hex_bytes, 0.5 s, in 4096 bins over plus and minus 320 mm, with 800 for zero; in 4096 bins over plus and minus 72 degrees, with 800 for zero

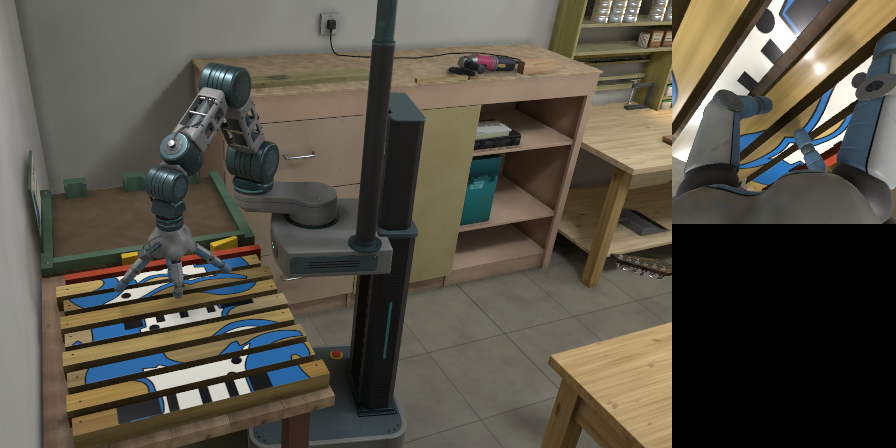R -331 863 1210, 0 100 1, -38 -1 92, 49, tips 0 -34 157, 125 0 138, 0 34 158, -125 0 138. Base. Camera 1770, 3 49 87, 100 -6 0

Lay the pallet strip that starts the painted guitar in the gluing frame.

82E7BC8468037FB807B30800800800800800800800800800800800800800800800
